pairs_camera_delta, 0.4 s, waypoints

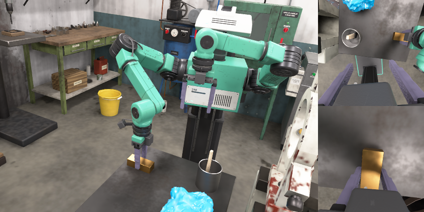R -71 217 997, -6 88 46, -43 40 -81, 41. L 126 4 887, -9 90 42, -98 -16 15, 80. Camera 646, 9 -90 -42

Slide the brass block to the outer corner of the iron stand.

R: position x=+24 y=-27 z=+62 rotation rx=+1.0 ry=+0.2 rz=-0.2 grip=-3 | L: position x=+0 y=+1 z=-1 rotation rx=+0.0 ry=-0.1 rz=+0.0
